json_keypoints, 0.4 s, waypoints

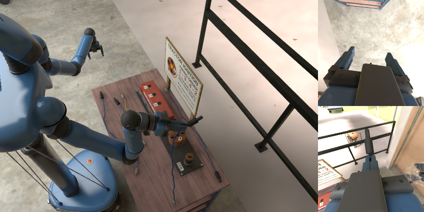R 556 -474 1443, 88 -36 -31, -34 -93 12, 5. L 432 645 953, 2 2 -100, -99 11 -2, 94. Base. Camera 226 -909 2319, 26 53 -81, 90 -43 1
{"right": {"points": [450.4, -430.7, 1479.8, 560.3, -462.2, 1441.1, 551.8, -485.6, 1444.2]}, "left": {"points": [428.8, 642.9, 1072.9, 375.1, 651.7, 951.7, 488.3, 639.1, 954.3]}, "base": [0.0, 0.0, 0.000]}

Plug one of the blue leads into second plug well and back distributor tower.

{"right": {"points": [460.0, -339.5, 1399.6, 569.8, -341.7, 1350.1, 569.3, -361.7, 1354.3]}, "left": {"points": [428.8, 642.8, 1073.0, 375.1, 651.6, 951.8, 488.4, 639.0, 954.3]}}
